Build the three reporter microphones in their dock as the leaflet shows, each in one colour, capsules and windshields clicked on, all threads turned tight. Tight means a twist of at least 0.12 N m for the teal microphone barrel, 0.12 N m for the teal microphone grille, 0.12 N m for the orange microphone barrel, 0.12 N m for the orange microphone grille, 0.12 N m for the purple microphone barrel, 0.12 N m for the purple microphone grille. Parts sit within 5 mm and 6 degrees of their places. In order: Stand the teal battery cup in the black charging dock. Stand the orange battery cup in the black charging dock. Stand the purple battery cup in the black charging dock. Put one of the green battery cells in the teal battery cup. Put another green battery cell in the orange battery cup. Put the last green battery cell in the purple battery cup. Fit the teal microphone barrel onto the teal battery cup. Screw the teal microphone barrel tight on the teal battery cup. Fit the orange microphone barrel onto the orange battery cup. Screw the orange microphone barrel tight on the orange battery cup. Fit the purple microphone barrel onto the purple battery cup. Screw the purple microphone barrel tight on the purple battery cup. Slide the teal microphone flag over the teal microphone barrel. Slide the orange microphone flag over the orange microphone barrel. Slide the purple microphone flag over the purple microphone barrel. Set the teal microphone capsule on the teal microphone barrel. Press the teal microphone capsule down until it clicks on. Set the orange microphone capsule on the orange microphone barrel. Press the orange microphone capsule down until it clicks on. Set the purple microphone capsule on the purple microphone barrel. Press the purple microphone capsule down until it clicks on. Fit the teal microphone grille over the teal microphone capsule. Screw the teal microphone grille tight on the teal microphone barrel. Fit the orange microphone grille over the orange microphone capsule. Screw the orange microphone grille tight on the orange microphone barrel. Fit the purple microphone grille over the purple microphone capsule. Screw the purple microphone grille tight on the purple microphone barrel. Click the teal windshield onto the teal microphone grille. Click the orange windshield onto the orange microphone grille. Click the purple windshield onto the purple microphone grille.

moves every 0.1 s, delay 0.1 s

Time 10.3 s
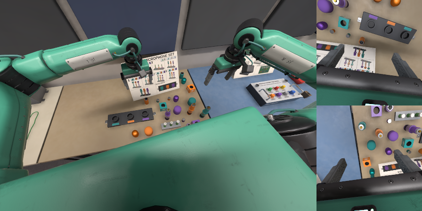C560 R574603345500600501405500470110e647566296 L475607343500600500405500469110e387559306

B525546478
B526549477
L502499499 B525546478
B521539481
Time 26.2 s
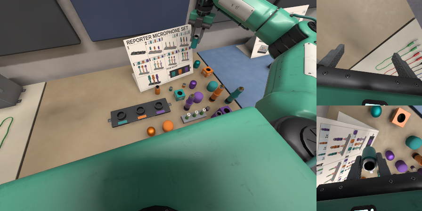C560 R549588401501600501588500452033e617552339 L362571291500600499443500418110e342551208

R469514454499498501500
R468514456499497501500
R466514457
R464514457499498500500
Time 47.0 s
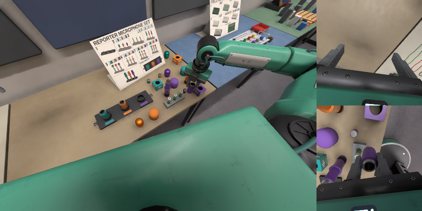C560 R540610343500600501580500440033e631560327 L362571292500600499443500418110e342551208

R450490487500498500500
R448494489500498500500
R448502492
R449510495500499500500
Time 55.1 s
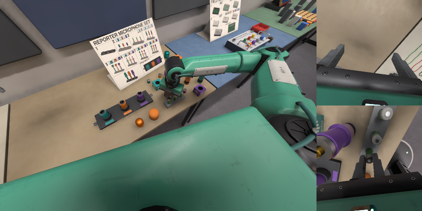C560 R517628334500600499589499454016e610571342 L362571292500600500443500418110e342551208

R494474498
R487471496500499500500
R474475492e468489517
R461483489500499500500e454493521
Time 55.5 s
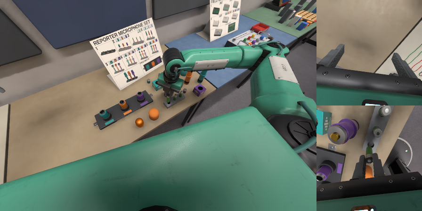C560 R510616333500600500589500454016e602566347 L362571292500600500443500418110e342551208

R454487487501499500500e445497521
R453488487501499500500e444496518
R453488487500498500500e443495514
R453488486e444495510
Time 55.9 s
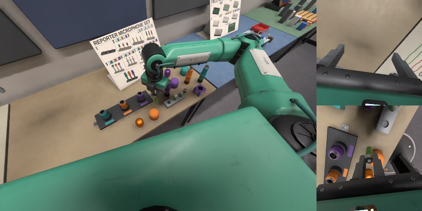C560 R493612328501600500590499456016e578564355 L362571292500600499443500418110e342551208

R453488487500499501500e445494506
R453487487500499501500
R454488487500498501500
R454489487
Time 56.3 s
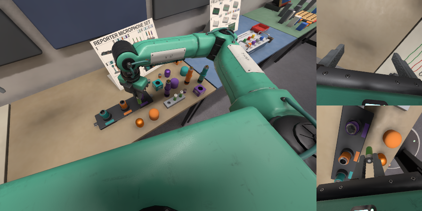C560 R469606321501600499591499459016e554562356 L362572292500600499443500418110e342551208

R453491487501499500500
R452495486501499500500
R452500486501498501500
R453503487
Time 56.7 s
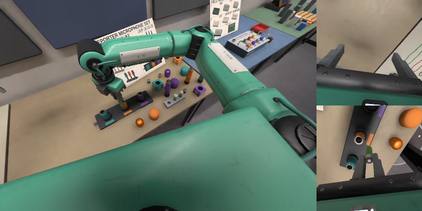C560 R450604316501600500592499460016e532559352 L362572292500600499443500418110e343551208

R457504488500499501500
R463504490500499501500
R474503493
R485501495
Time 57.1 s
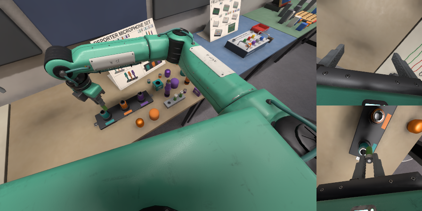C560 R432606311501600500592499462016e516559346 L363572292500600500443500418110e343551208

R494500498
hold
hold
hold
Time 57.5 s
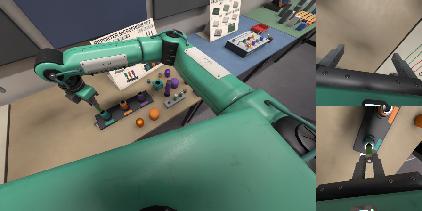C560 R429607310500600500592499462016e515559345 L363572292500600500443500418110e343551208

R501503499
R502508499
R502513500
R502517500
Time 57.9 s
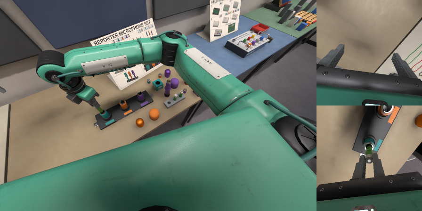C560 R429610310500600500592500462016e515561345 L363572292500600500443500418110e343551208

R501519500
R501519500
R502518499
R502517499501499501500
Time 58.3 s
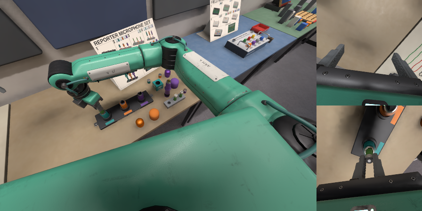C560 R429619310501600500592499462016e515566345 L363572292500600500443500418110e343551208

R501512500
R501507500500500500500
hold
hold
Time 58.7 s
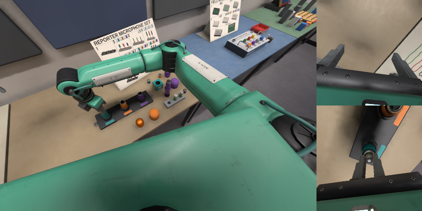C560 R429623311500600500593500462016e516568345 L363572292500600500443500418110e343551208

R502500499500500500515
hold
hold
hold
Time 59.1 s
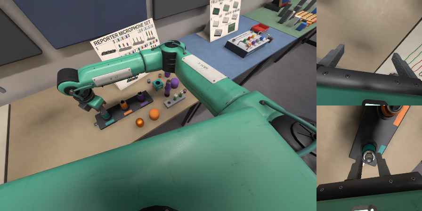C560 R429623310500600500593500462031e516568345 L363572292500600500443500418110e343551208

R501497499
R501490499
R502482499500499500506
R508477499500497500500
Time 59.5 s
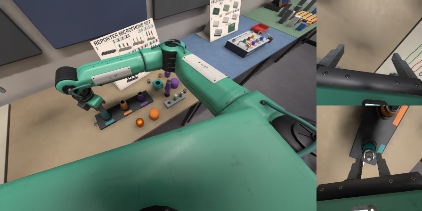C560 R429619310500600500593500463037e516566345 L363572292500600500443500418110e343551208

R516476500500493500500
R530485501500486500500
R543495502500479500500
R549500503499476500500
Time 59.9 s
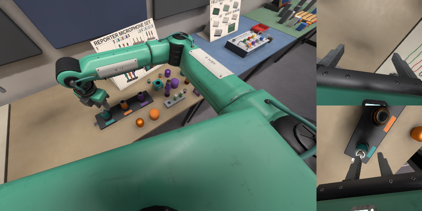C560 R441613311500600501598500482037e526563350 L363572292500600500443500418110e343551208

R551502504499475499500
R552504506500474499500
R551504508500474500500
R551504509499474500500
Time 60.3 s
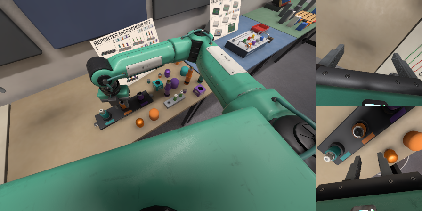C560 R463615314499600501598501521037e547563355 L362572292500600500443500418110e343551208

R551504511499474499500
R551504512499474499500
R550504514500474499500
R549504515500474500500
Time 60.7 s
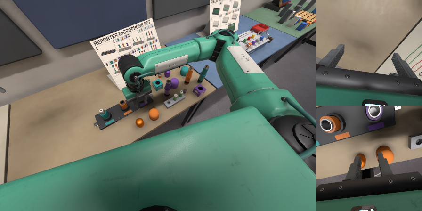C560 R487617321500600501579500561037e571563356 L362572292500600500443500418110e342551208

R548503517499474500500
R548503519499474499500
R547504520500474499500
R546504521500474500500
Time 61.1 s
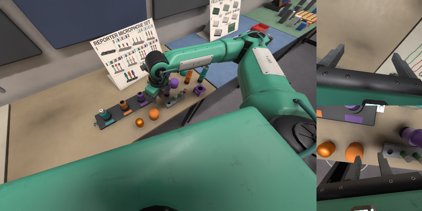C560 R505619329500600500553500585037e596563350 L362572292500600500443500418110e342551208

R545504522500474500500
R542504521500476500500
R536504519500480500500
R525504515500486500500
